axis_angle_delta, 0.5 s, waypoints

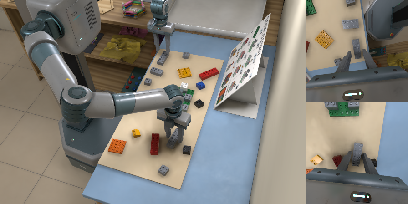R 680 -258 26, 0 0 -100, 100 -6 0, 46. L 420 193 70, 0 0 -100, -100 -3 0, 46. Camera 1011 -942 1142, -34 56 -76, 90 43 -8

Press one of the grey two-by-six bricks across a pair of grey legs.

right position: 0.0 0.0 -0.1; rotation: 0.58 -0.81 0.03 0.1; gripper: 0.0
left position: 0.0 0.0 0.0; rotation: -0.98 -0.11 -0.18 0.1
